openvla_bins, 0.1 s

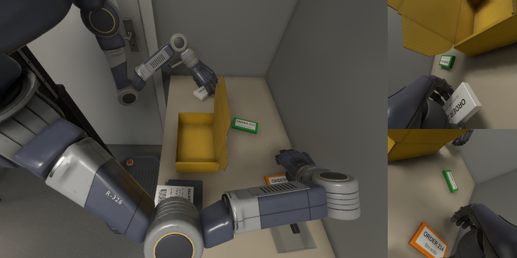R 296 144 553, 31 53 79, -13 -80 59, 72, tips 15 3 125, 21 90 125, 4 91 125, -12 91 122, -28 92 108. L 53 -187 818, 23 37 90, -68 -60 42, 50, tips 16 -14 124, 21 -79 125, 4 -80 125, -13 -75 121, -28 -76 110. Base. Camera 615, 3 -60 -80

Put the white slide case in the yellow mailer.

128 128 128 128 128 128 192 128 128 128 128 128 128 128 128 128 128 128 128 128 128 128 118 134 113 127 134 136 93 128 128 128 128 128 128 128 128 128 128 128 128 128 128 128 128 128 128
